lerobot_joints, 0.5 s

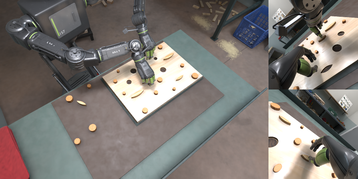R joints 82 -14 -92 54 41 -80 86, 594 129 70, 10 -2 -99, 97 -22 10, 23, tips 15 28 124, 24 66 125, 6 66 125, -10 41 66, -22 39 59. L joints 98 70 -111 122 52 -46 52, 470 255 82, 9 -3 -100, -96 28 -9, 18, tips 16 -33 123, 23 -66 125, 7 -65 124, -10 -40 65, -21 -39 59. Torso joints 385. Base. Camera 921 -352 937, -34 38 -86, 74 67 0
{"right_j1.pos": 82.0, "right_j2.pos": -13.8, "right_j3.pos": -91.9, "right_j4.pos": 53.8, "right_j5.pos": 40.7, "right_j6.pos": -80.2, "right_j7.pos": 86.2, "right_grip.pos": 23, "right_thumb_x.pos": 15.4, "right_thumb_y.pos": 28.3, "right_thumb_z.pos": 124.4, "right_index_x.pos": 23.6, "right_index_y.pos": 65.7, "right_index_z.pos": 125.3, "right_middle_x.pos": 6.2, "right_middle_y.pos": 65.9, "right_middle_z.pos": 124.8, "right_ring_x.pos": -9.8, "right_ring_y.pos": 40.7, "right_ring_z.pos": 65.6, "right_little_x.pos": -21.5, "right_little_y.pos": 39.1, "right_little_z.pos": 59.3, "left_j1.pos": 98.1, "left_j2.pos": 70.5, "left_j3.pos": -110.8, "left_j4.pos": 122.1, "left_j5.pos": 52.2, "left_j6.pos": -46.1, "left_j7.pos": 52.1, "left_grip.pos": 19, "left_thumb_x.pos": 16.0, "left_thumb_y.pos": -32.7, "left_thumb_z.pos": 122.8, "left_index_x.pos": 23.3, "left_index_y.pos": -66.1, "left_index_z.pos": 124.7, "left_middle_x.pos": 6.5, "left_middle_y.pos": -65.0, "left_middle_z.pos": 124.5, "left_ring_x.pos": -10.0, "left_ring_y.pos": -40.1, "left_ring_z.pos": 64.9, "left_little_x.pos": -21.0, "left_little_y.pos": -39.2, "left_little_z.pos": 58.7, "t1.pos": 385.3, "forward.pos": 0.0, "left.pos": 0.0, "turn_left.pos": 0.0}

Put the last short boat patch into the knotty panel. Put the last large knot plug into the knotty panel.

{"right_j1.pos": 82.4, "right_j2.pos": -12.9, "right_j3.pos": -91.8, "right_j4.pos": 55.5, "right_j5.pos": 40.5, "right_j6.pos": -81.0, "right_j7.pos": 86.6, "right_grip.pos": 25, "right_thumb_x.pos": 14.9, "right_thumb_y.pos": 26.4, "right_thumb_z.pos": 124.4, "right_index_x.pos": 23.4, "right_index_y.pos": 65.6, "right_index_z.pos": 125.3, "right_middle_x.pos": 6.2, "right_middle_y.pos": 65.9, "right_middle_z.pos": 124.7, "right_ring_x.pos": -9.9, "right_ring_y.pos": 40.7, "right_ring_z.pos": 65.2, "right_little_x.pos": -21.1, "right_little_y.pos": 38.9, "right_little_z.pos": 58.6, "left_j1.pos": 99.7, "left_j2.pos": 68.4, "left_j3.pos": -112.8, "left_j4.pos": 123.0, "left_j5.pos": 51.4, "left_j6.pos": -45.9, "left_j7.pos": 54.2, "left_grip.pos": 27, "left_thumb_x.pos": 15.1, "left_thumb_y.pos": -26.4, "left_thumb_z.pos": 124.7, "left_index_x.pos": 23.3, "left_index_y.pos": -66.9, "left_index_z.pos": 125.6, "left_middle_x.pos": 6.5, "left_middle_y.pos": -67.2, "left_middle_z.pos": 125.3, "left_ring_x.pos": -9.6, "left_ring_y.pos": -40.1, "left_ring_z.pos": 65.3, "left_little_x.pos": -21.1, "left_little_y.pos": -39.2, "left_little_z.pos": 59.5, "t1.pos": 386.4, "forward.pos": 0.2, "left.pos": 0.1, "turn_left.pos": 0.0}
